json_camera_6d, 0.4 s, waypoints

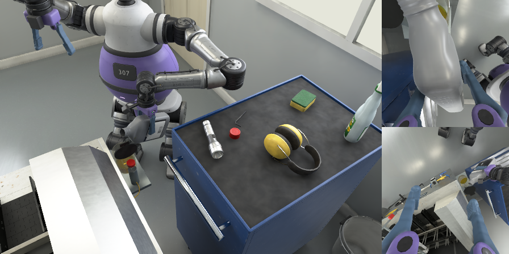R -433 -252 906, -1 69 72, 97 18 -16, 100. L -183 -3 1170, -10 75 66, -72 -51 47, 55. Camera 1746, 1 -69 -72
{"right": {"position": [-0.433, -0.252, 0.906], "rotation": [0.240, -0.701, 0.671, 0.971, 0.181, -0.158], "gripper": 0.100}, "left": {"position": [-0.183, -0.003, 1.170], "rotation": [-0.688, 0.426, -0.587, -0.719, -0.509, 0.473], "gripper": 0.055}}

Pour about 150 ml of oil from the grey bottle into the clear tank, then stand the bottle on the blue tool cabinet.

{"right": {"position": [-0.432, -0.251, 0.906], "rotation": [0.240, -0.701, 0.671, 0.971, 0.181, -0.158], "gripper": 0.100}, "left": {"position": [-0.181, -0.006, 1.170], "rotation": [-0.691, 0.452, -0.563, -0.719, -0.509, 0.474], "gripper": 0.046}}
